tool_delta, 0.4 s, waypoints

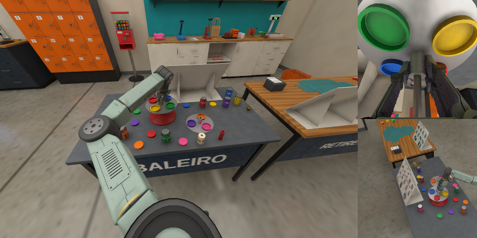R -119 443 676, -20 86 47, -91 0 -41, 27. Base. Camera 1353, 0 68 74, 100 0 0

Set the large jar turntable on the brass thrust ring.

R531500550500500500474 B500500500
